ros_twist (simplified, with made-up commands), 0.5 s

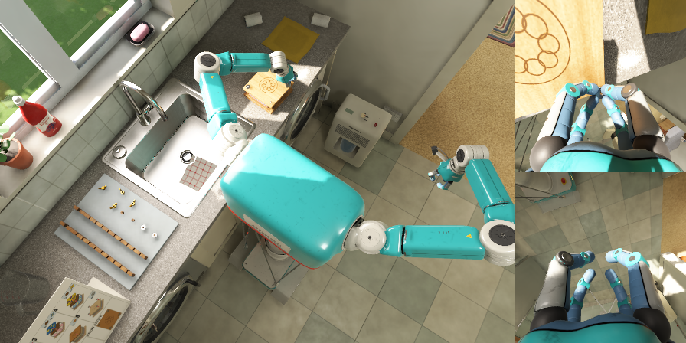R 419 -380 230, 0 0 -100, 50 -86 0, 26, tips 0 -20 123, 20 0 123, 0 20 123, -20 0 123. L 529 360 96, 38 -5 -92, 72 65 26, 10, tips 0 11 122, 12 0 122, 0 -12 122, -13 0 122. Base. Camera -300 -131 1438, 27 23 -93, 60 -80 -3

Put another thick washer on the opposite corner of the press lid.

right_twist: {linear: {x: 0.000, y: 0.000, z: 0.000}, angular: {x: 0.00, y: 0.00, z: 0.00}}
right_gripper: {position: 0.027}
right_thumb: {thumb_x: 0.000, thumb_y: 0.000, thumb_z: 0.000}
right_index: {index_x: 0.000, index_y: 0.000, index_z: 0.000}
right_middle: {middle_x: 0.000, middle_y: 0.000, middle_z: 0.000}
right_ring: {ring_x: 0.000, ring_y: 0.000, ring_z: 0.000}
left_twist: {linear: {x: 0.000, y: -0.001, z: -0.012}, angular: {x: 0.00, y: 0.00, z: 0.00}}
left_gripper: {position: 0.000}
left_thumb: {thumb_x: 0.000, thumb_y: -0.004, thumb_z: -0.001}
left_index: {index_x: -0.002, index_y: 0.000, index_z: 0.000}
left_middle: {middle_x: 0.000, middle_y: 0.002, middle_z: -0.001}
left_ring: {ring_x: 0.004, ring_y: 0.001, ring_z: -0.001}
cmd_vel: {linear: {x: 0.000, y: 0.000}, angular: {z: 0.000}}
